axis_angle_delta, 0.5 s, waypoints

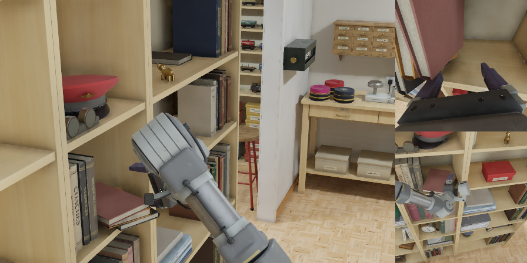R 641 75 74, 90 38 -21, 11 27 96, 90. Camera -710 494 686, 87 -38 -31, -40 -92 0

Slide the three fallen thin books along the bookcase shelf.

position: 1.8 4.3 5.3; rotation: 0.06 0.02 1.00 11.4; gripper: 9.4
